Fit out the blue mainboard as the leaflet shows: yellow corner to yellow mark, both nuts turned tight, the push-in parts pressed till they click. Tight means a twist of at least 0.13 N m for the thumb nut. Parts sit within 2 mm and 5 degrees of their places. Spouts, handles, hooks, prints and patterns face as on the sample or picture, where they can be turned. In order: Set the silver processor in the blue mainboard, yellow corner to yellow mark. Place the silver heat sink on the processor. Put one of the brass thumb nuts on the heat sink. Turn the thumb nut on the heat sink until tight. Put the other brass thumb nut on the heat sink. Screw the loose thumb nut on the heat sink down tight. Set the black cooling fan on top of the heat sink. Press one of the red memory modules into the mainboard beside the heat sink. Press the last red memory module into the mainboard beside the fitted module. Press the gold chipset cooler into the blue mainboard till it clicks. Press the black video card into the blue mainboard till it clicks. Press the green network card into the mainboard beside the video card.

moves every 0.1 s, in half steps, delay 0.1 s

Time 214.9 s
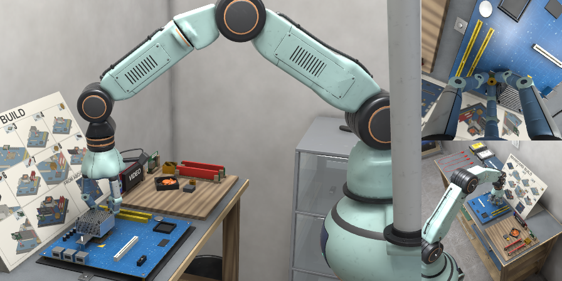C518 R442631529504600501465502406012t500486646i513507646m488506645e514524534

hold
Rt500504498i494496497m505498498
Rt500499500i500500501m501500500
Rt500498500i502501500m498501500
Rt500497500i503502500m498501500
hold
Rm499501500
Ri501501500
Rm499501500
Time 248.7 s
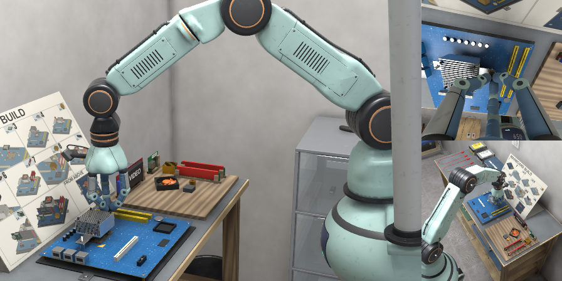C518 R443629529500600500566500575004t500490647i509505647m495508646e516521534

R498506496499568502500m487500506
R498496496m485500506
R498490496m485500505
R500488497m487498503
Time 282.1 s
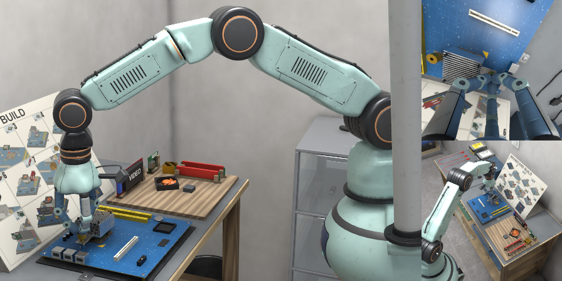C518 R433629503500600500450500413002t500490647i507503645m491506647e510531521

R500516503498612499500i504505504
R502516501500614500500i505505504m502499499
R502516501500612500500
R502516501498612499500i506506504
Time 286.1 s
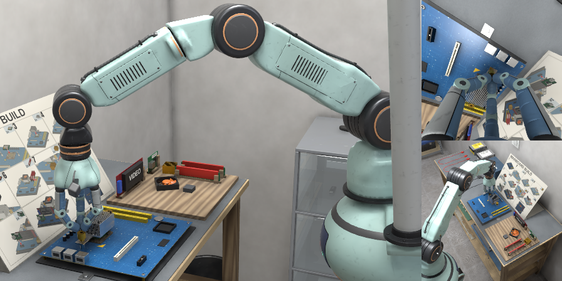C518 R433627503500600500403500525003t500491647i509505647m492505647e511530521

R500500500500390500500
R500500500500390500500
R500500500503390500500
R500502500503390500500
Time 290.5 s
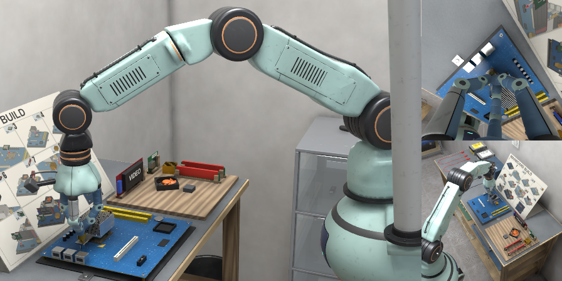C518 R433629503500600502504498600001t500493645i504502643m500512645e510531521

R498512499497614500500t500509496i492496495m506484493
R500510497497604500500i491495495
R500502497497566500500
R500492497500526500500i492496495
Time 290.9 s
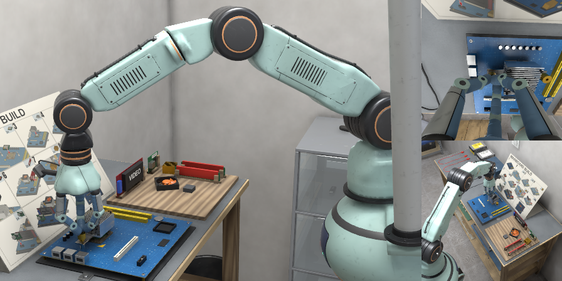C518 R433629503500600500581500559001t500492645i504502643m500513645e510531521

R500484497t500508496i493496496m504485494
R498482499500502500500t500507496i495498497m503487495
R500492500t500499501i503504503m495497502
R500498500
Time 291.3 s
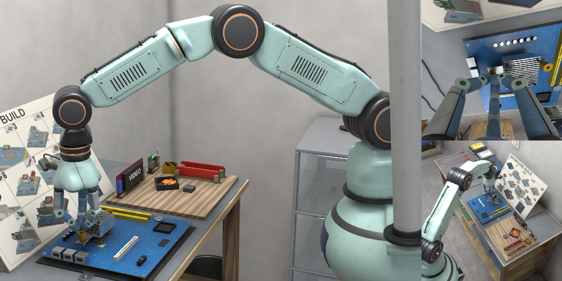C518 R433627503500600500587500550000t500492646i505501644m497508645e511530521

Rm497498501
R500500500i501501501
hold
R500502503
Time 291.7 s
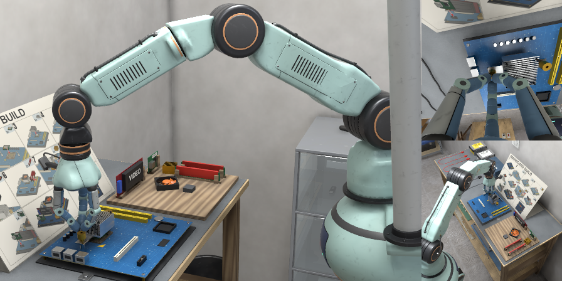C518 R433626503500600500587500549003t500491647i508505646m492505647e511529521

R500504503500492500500
R500504500500454500500
R500502500501414498500
R500500500501394498500
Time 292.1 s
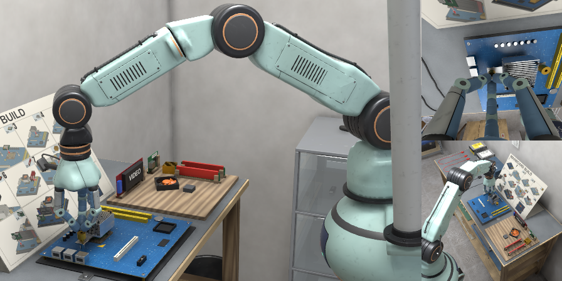C518 R433627503500600500579500561003t500491647i508505647m492505647e511530521

R500500500500392500500
R500500500500392500500
R500500500502390501500
R500500500502390501500
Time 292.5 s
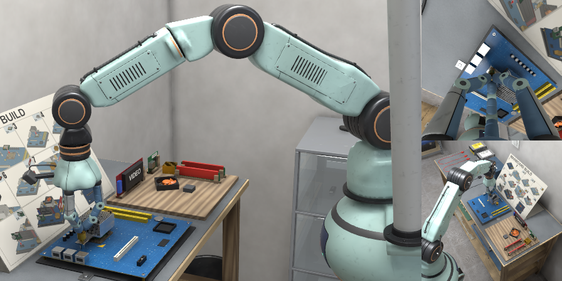C518 R433627503500600500512500599003t500491647i508505647m492505647e511530521

R500500500501390498500
R500500500501390498500
R500502500500388500500
R500500500500390500500
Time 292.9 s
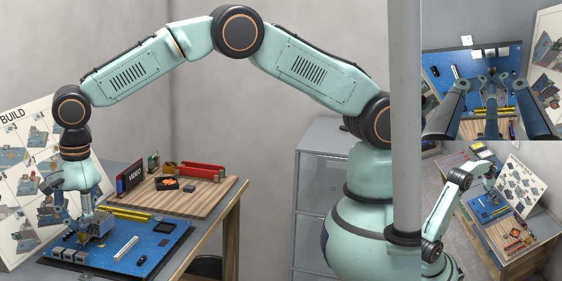C518 R433627503500600500436500577003t500491647i508505647m492505647e511530521

R500500500501392498500
R500500500503390500500
R500500500500390500500
R500500500500390500500
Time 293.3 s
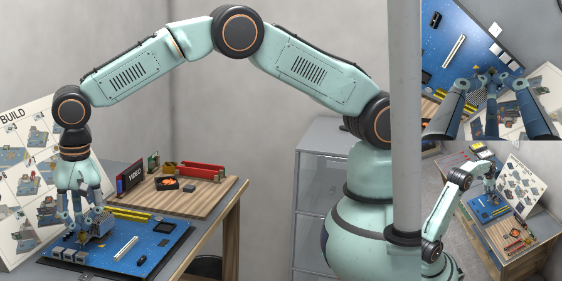C518 R433627503500600500400500506003t500491647i508505647m492505647e511530521

R500500500500390500500
R500500500503390500500
R500500500503390500500
R500500500500392500500
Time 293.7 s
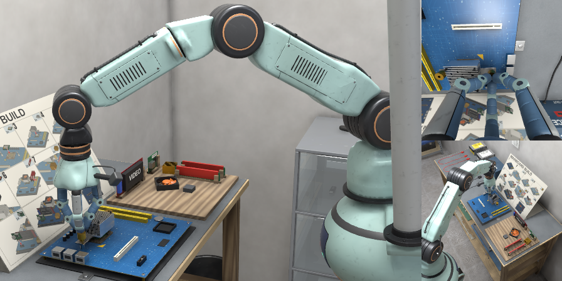C518 R433627503500600500428500430003t500491647i508505647m492505647e511530521

R500500500500392500500
R500500500501390498500
R501500498503388500500
R500500500502390501500
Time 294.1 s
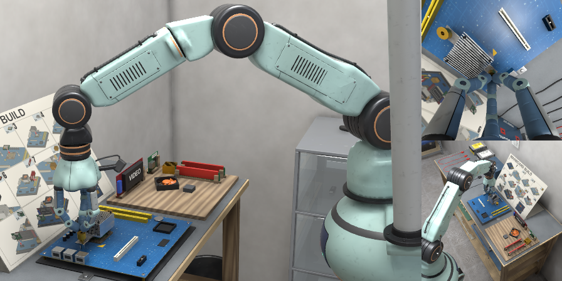C518 R433627503500600500501500400003t500491647i508505647m492505647e511530521

R500500500500390500500
R500500500500390500500
R500500500500390500500
R500500500503390500500
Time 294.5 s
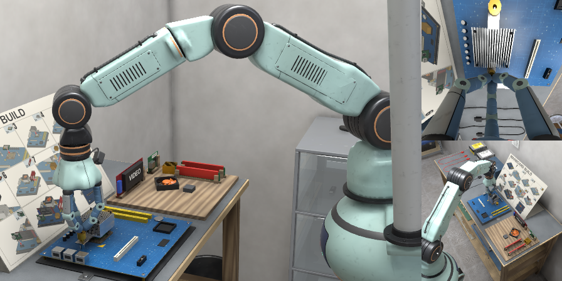C518 R433627503500600500574500432003t500491647i508505647m492505647e511530521

R500502500503398500500
R500508500500436500500
R500516500500476500500
R500520500
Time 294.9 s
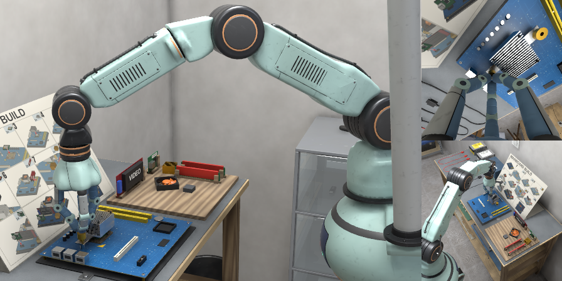C518 R433627503500600500600500491003t500491647i508505647m492505647e510530521

R500518500500508500500
R500518500500546500500
R498518499498588499500
R498518499498608499500m499501501
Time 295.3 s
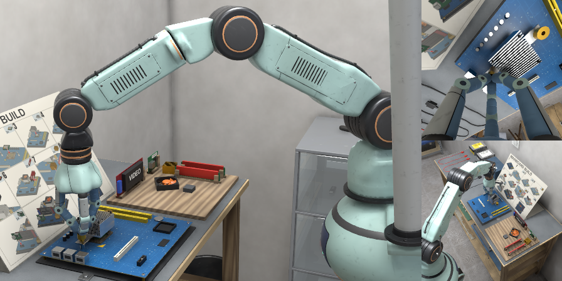C518 R433629503500600500598500483002t500491647i508504646m492504646e510531521

R497518500500612500500i500502501
R497518500500612500500
R500518500500612500500i500502502m499501502
R500518500498612499500t500500499
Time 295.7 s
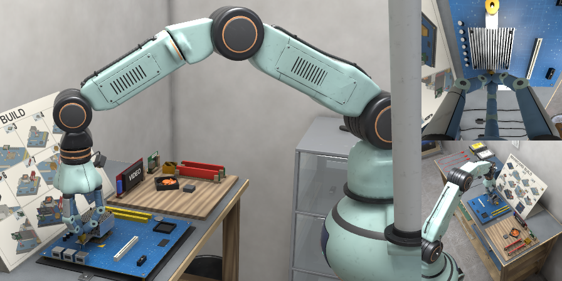C518 R433629503500600500556500417002t500491647i508504646m492504646e510531521

R500518500498610499500
R499518502500612500500i500503502m498502502
R499518502500614500500
R500518500498612499500i500504502
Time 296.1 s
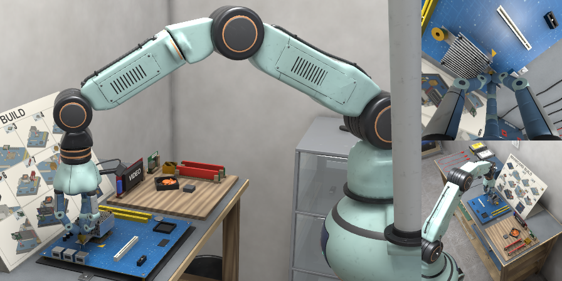C518 R433629503500600500489500401002t500490646i508503646m492504646e510531521

R500518500498610499500i501504502
R500518503500612497500i501505502
R502518501500612497500
R502518501498614499500i501505502
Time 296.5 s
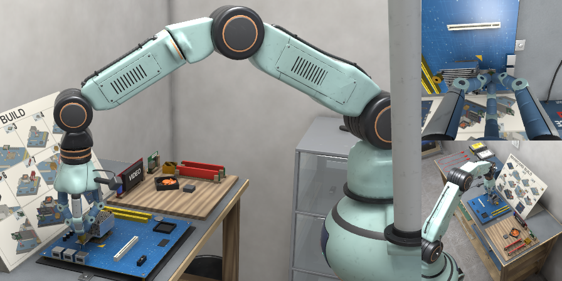C518 R433629503499600500414499449002t500490646i508503646m492504646e510531521

R500518500498612499500m498502502
R500518500498612499500i502505502
R501518498498612499500i502506502
R501518498498612499500
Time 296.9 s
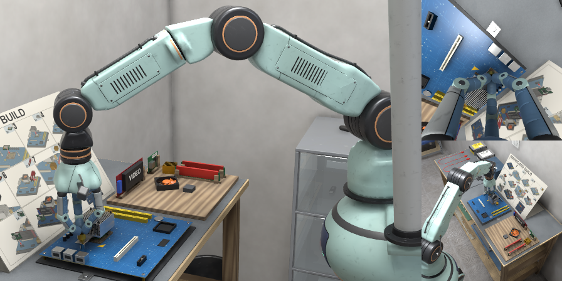C518 R433629503499600500404499528002t500490646i508504646m492504646e510531521

R501518498498612499500
R500518500498612499500m497502502
R500518500498612499500i502505502
R500518500498612499500
